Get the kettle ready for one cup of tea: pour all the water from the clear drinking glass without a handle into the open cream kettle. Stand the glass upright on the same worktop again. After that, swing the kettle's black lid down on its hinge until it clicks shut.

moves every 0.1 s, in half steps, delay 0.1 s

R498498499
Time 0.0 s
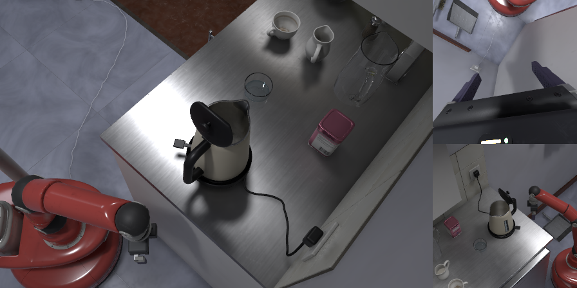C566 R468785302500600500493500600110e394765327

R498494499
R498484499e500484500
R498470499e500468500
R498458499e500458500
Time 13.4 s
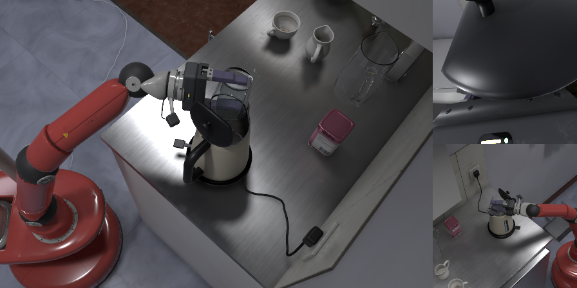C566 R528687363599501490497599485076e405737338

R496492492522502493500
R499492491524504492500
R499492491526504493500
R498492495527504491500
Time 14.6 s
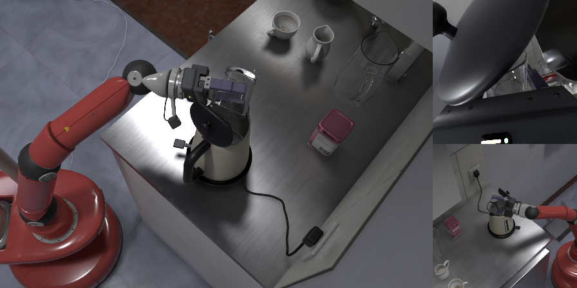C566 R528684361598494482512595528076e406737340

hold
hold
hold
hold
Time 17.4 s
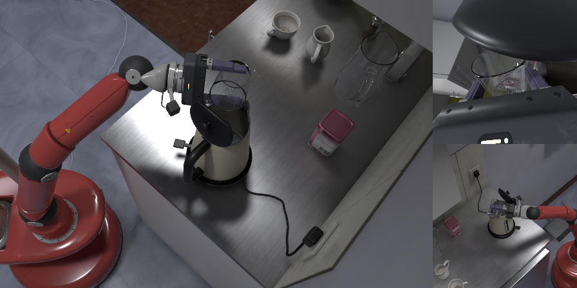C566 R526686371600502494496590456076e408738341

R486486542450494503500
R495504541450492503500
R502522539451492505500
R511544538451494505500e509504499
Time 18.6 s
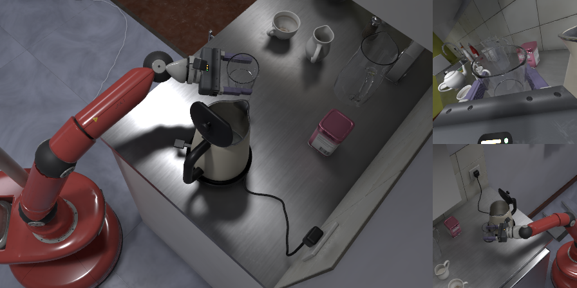C566 R538718395599513503500516401076e416741343

R540580519479496505500
R538574519483496504500
R534566513490498503500
R524552511495498502500
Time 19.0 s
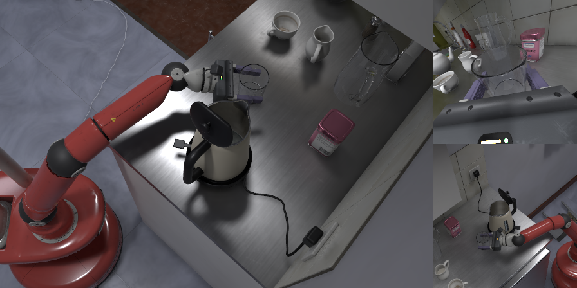C566 R547736399599517503503501400076e422745346

R514536508
R506526502
R501520498
R499514497
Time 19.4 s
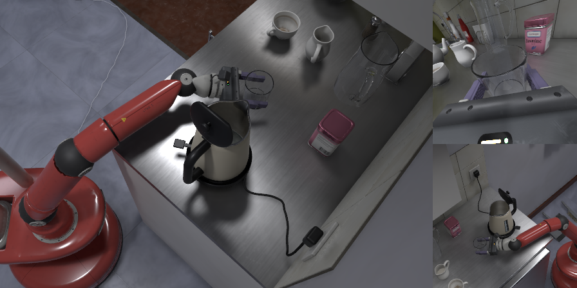C566 R551744401598518504504500400076e424746346

R499510497
R498506499
hold
hold
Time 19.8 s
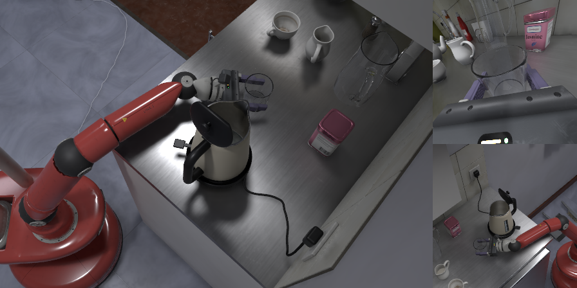C566 R551747401598518504504500400076e423746346

hold
R497498497500500500534
hold
R499498497
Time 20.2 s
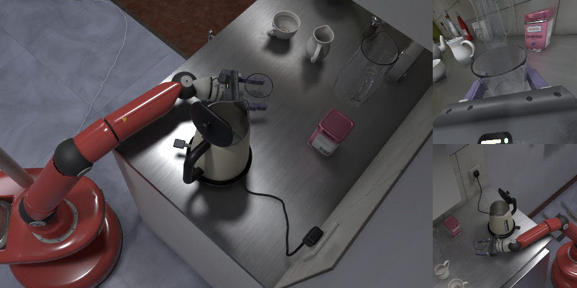C566 R551746401598518504504500400087e423746346

hold
hold
hold
hold
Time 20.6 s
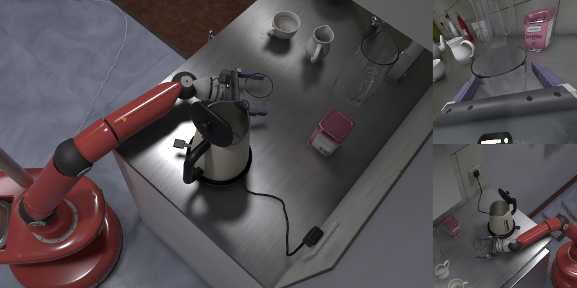C566 R551747401598518504504500400110e423746346

hold
R474490496
R448480495e463478486
R426464493e445470481
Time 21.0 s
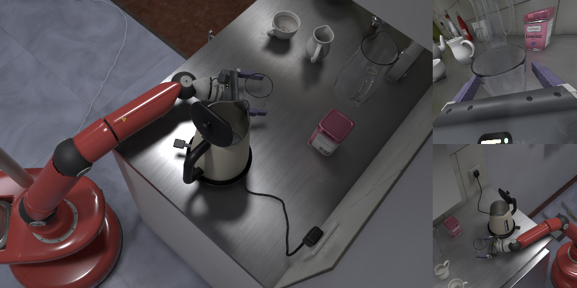C566 R547746401598518504504500400110e419743345

R416458490
R413448487504502500500
R414442478506502500500
R418438469509502499500
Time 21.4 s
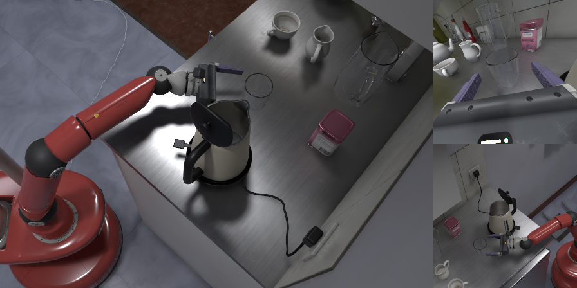C566 R532738399598517503503501400110e407738342

R420436463511500498460
R423436460513500499460
R426434457513502500460
R428434452515502499460
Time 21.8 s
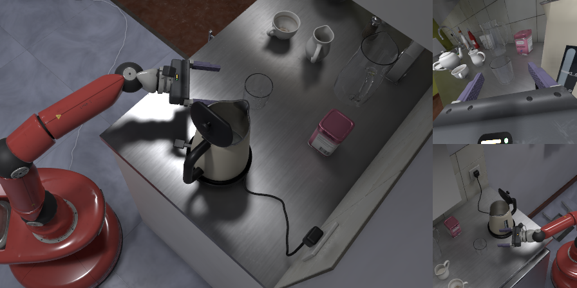C566 R513723391599515504503510401081e383733339

R433434445515500499460
R437434440515500499460
R442434438517500500460
R451434432518500498469
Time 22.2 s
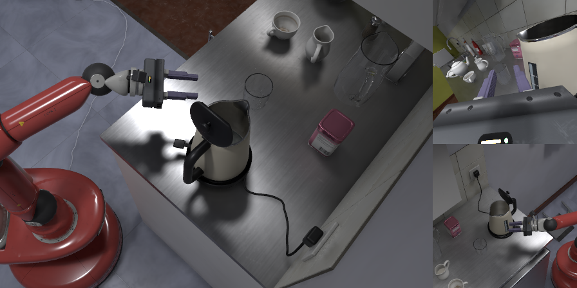C566 R499709379599514506502521402024e368733338

R457432426520500499500
R469432422520500499500
R479434419519498501500
R496438415519498501500
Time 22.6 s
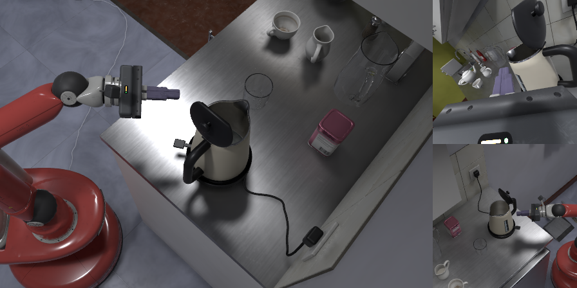C566 R491694364599512508503535406000e363733334

R510440416522498500500
R527448423522498500500
R538458433519498501500
R543472454515500501500
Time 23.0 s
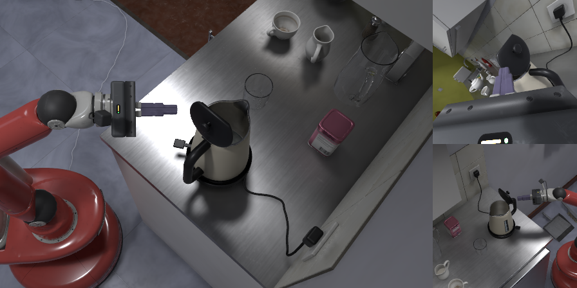C566 R494682347599511512505549413000e372732332

R537486475511500500500
R521494489
hold
hold
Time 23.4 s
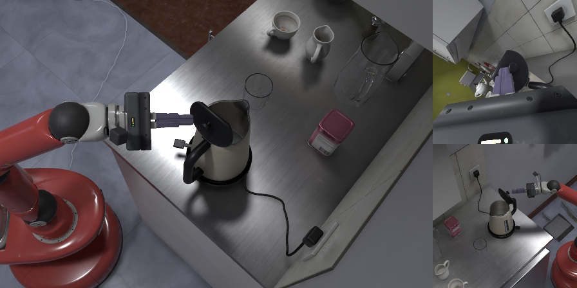C566 R501680343599511513505554416000e379732333

hold
hold
R506500507
R513500516502498501500
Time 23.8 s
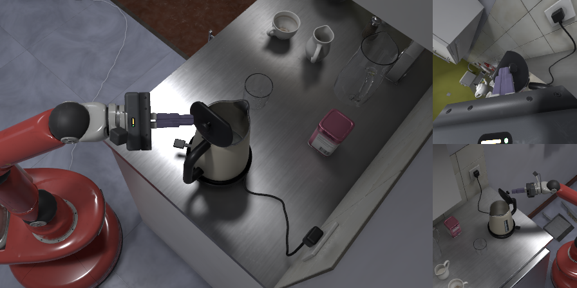C566 R500680343599511513505554416000e379732333

R518502520
R516500519
R518502522499500502500
R519502522500500504500
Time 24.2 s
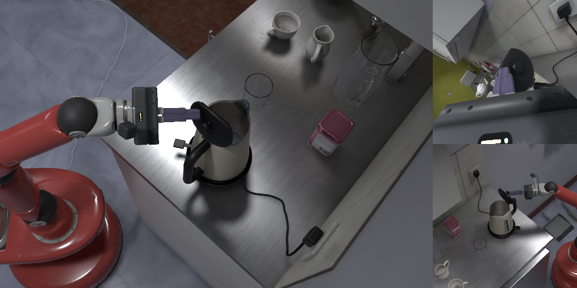C566 R504680347598511514505555417000e384733334

R521504525500500506500
R522508527500500506500
R523514530500498506500
R524518528500500506500
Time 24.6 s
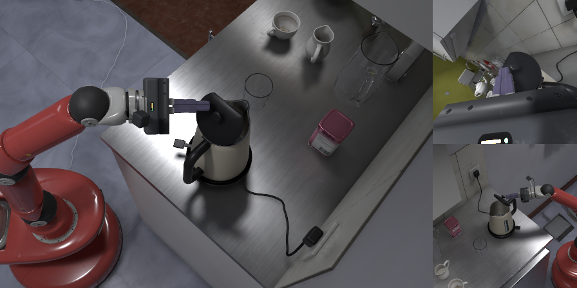C566 R510682354598516514503555416000e392734336

R522520527502500507500
R520524527502500507500
R517528523500500506500
R516532521500500506500
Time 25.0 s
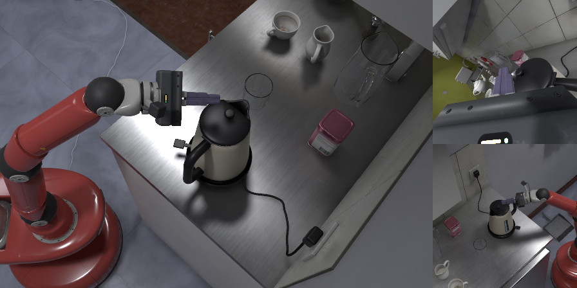C566 R515687360597521514500555417000e396734339

R513532518500500506500
R510530512500500506500
R506524507500500504500
R505520504500500504500
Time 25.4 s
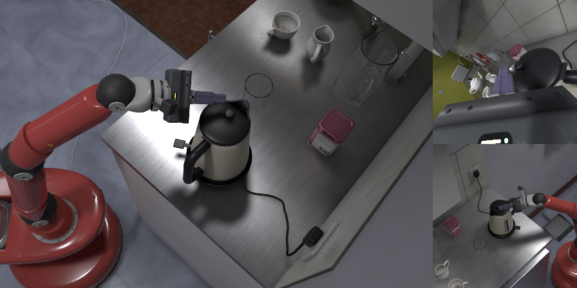C566 R518694364596526514497555416000e396735339

R501516503
R501514503501500503500
R499510502501500503500
R500510500
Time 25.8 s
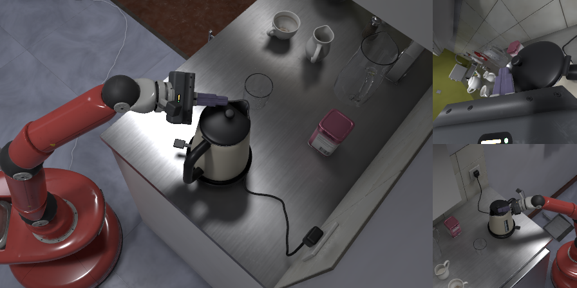C566 R519698365595528514496555417000e396734339

R499510497
R497506497
R497504497499500502500
hold
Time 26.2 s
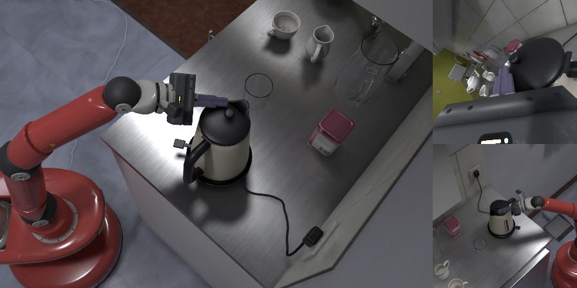C566 R519699365595528514496555417000e395734339

hold
R497494497
R494484498
R479470494
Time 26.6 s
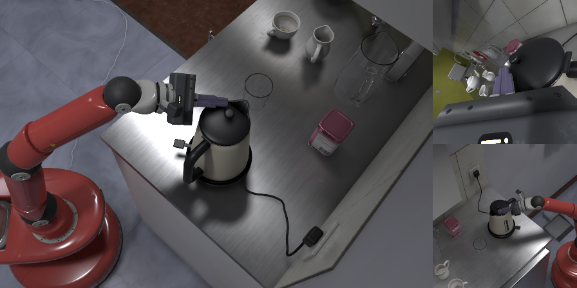C566 R519699365595529514495555416000e396735339

R459462491
R428464486
R408476484500500500540
R399486483500500500540
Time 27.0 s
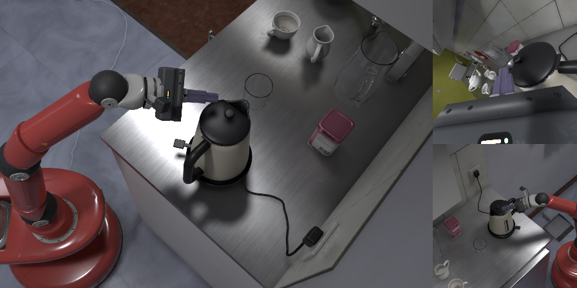C566 R508692364595529514495555416000e387733337

R407496486500500500540
R425500489500500500540
R446500490500500500540
R472502494499500502540
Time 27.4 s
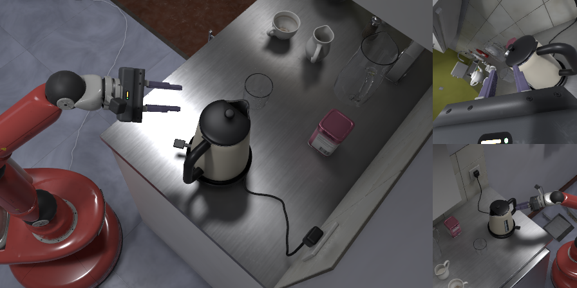C566 R490691361595528514496555416049e371732332

R493502497501500503540
R501500498502500501539
hold
hold
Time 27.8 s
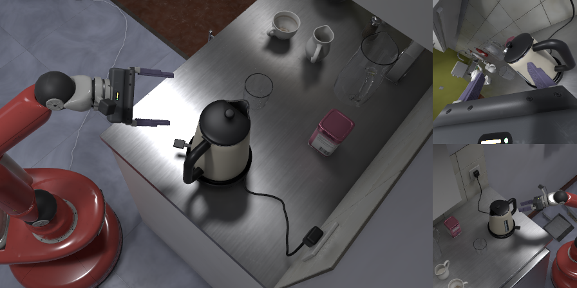C566 R488692361595529514495555417107e371732331

hold
hold
hold
hold
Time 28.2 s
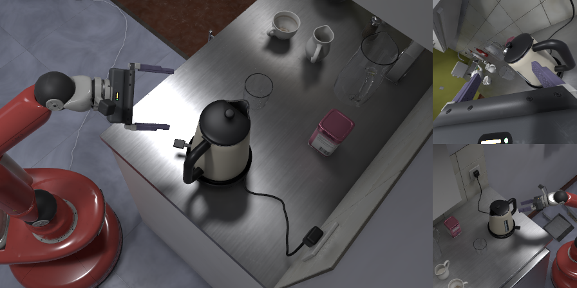C566 R488692361595529514495555417110e371732331

hold
hold
hold
hold
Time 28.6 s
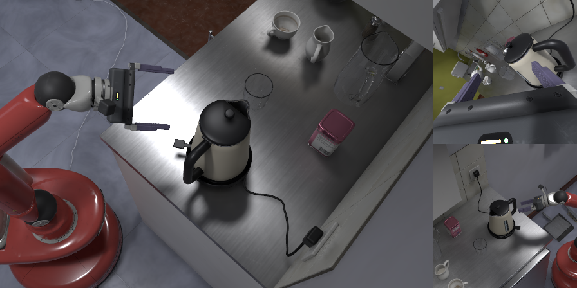C566 R488692361595529514495555417110e371732331

hold
hold
hold
hold
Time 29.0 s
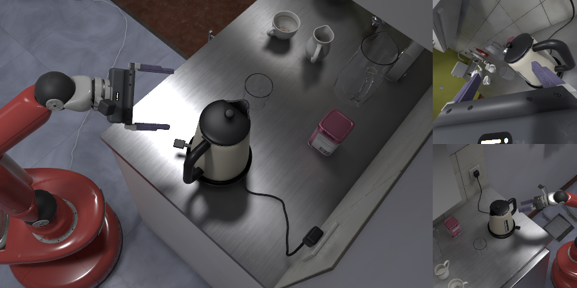C566 R488692361595529514495555417110e371732331

hold
hold
hold
hold
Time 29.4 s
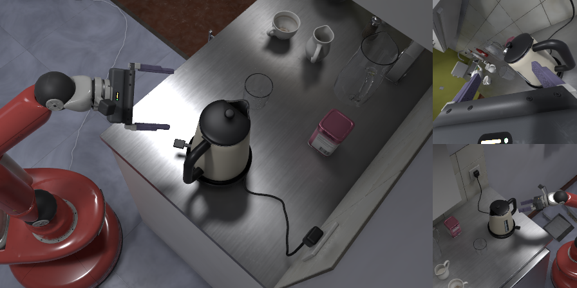C566 R488692361595529514495555417110e371732331

done
